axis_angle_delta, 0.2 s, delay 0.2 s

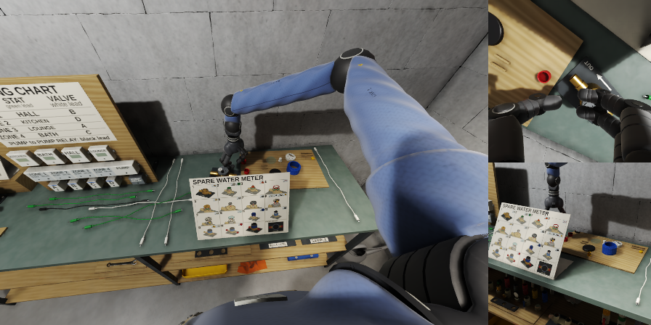R 801 -162 108, 0 1 -100, -30 95 0, 23, tips 0 -24 158, 15 22 160, -15 22 160. Base. Head -16 46. Camera 135 -28 829, 66 -19 -72, -28 -96 0

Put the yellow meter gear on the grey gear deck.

position: -0.2 -10.4 0.2; rotation: -0.58 0.29 0.76 0.7; thumb: 0.0 -0.1 0.0; index: 0.0 0.0 0.0; middle: 0.0 0.0 0.0
base: 0.0 0.0 0.0
head: 0.1 0.0
